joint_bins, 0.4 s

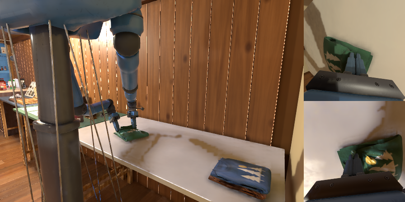R joints -30 49 23 -4 -80 -119, 574 56 41, -7 -12 -99, -48 -86 14, 5. L joints 4 11 80 32 -107 -27, 455 129 41, -23 -52 -82, 40 72 -57, 6. Torso joints 737. Base. Camera -557 -627 482, 89 41 -17, 42 -91 0

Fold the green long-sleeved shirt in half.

132 93 208 132 91 121 4 115 119 158 117 123 145 20 128 128 128 128
